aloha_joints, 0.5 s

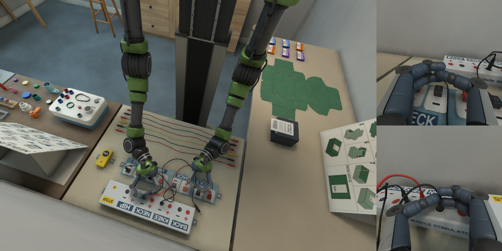R joints -11 8 42 121 -54 -48, 596 -37 71, 97 25 -7, 25 -97 4, 0, tips 0 -8 127, 12 5 129, -12 10 130. L joints -4 -11 61 141 -45 -62, 511 173 71, 99 16 -3, 16 -99 -3, 0, tips 0 1 124, 12 2 128, -12 2 128. Torso joints 763. Base. Camera 664 124 810, -52 -10 -85, -28 96 6
[-0.071, -0.198, 1.062, 2.457, -0.789, -1.074, 0.00, 0.000, 0.001, 0.124, 0.012, 0.002, 0.128, -0.012, 0.002, 0.128, -0.186, 0.131, 0.736, 2.106, -0.934, -0.838, 0.00, 0.000, -0.008, 0.127, 0.012, 0.005, 0.129, -0.012, 0.010, 0.130, 0.763, 0.000, 0.000, 0.000]

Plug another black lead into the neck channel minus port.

[-0.072, -0.200, 1.066, 2.456, -0.788, -1.074, 0.00, 0.000, -0.013, 0.113, 0.012, 0.014, 0.119, -0.012, 0.014, 0.119, -0.185, 0.126, 0.742, 2.105, -0.934, -0.837, 0.16, 0.000, -0.020, 0.130, 0.012, 0.017, 0.131, -0.012, 0.017, 0.131, 0.763, 0.000, 0.000, 0.000]
